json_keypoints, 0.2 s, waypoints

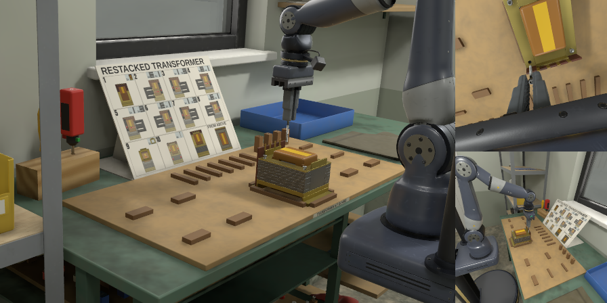R 423 -22 1063, 0 2 -100, 0 100 2, 8. Base. Camera -356 1169 1375, 60 -75 -28, -77 -64 6
{"arm": {"points": [423.7, -24.6, 1183.2, 423.2, -35.8, 1062.9, 423.1, -7.4, 1063.6]}, "base": [0.0, 0.0, 0.000]}

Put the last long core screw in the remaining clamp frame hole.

{"arm": {"points": [422.1, -26.1, 1165.9, 421.6, -36.9, 1045.6, 421.5, -9.5, 1046.2]}}
